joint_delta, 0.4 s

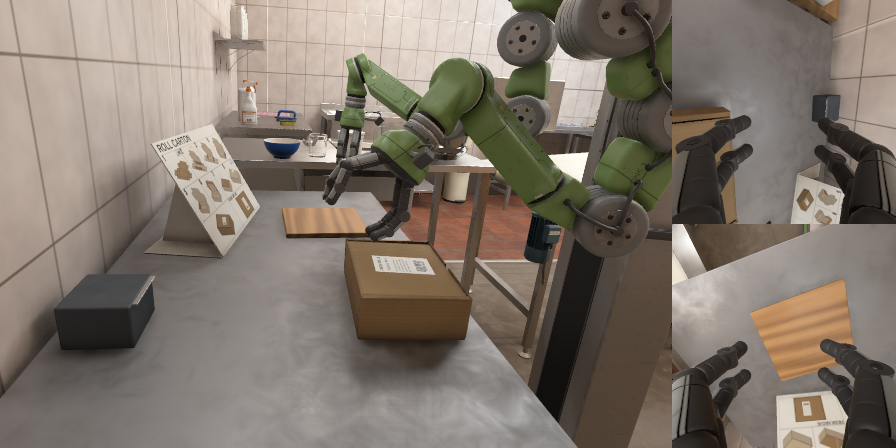R joints 26 -8 79 47 121 150 4, 493 -384 176, 8 0 -100, 0 100 0, 81, tips 18 -48 147, 18 49 147, -18 48 147, -18 -48 147. L joints -2 -41 46 129 25 -121 -130, 410 255 204, 58 25 -78, 77 16 62, 74, tips 18 45 146, 18 -45 147, -18 -45 146, -18 46 147. Torso joints 738. Base. Camera 359 892 404, 12 -94 -33, -99 -14 5

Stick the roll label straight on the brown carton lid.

R500500500500500500500499t500500500i500500500m500500500r500500500 L504503486509483524482499t500500500i500500500m500500500r500499500
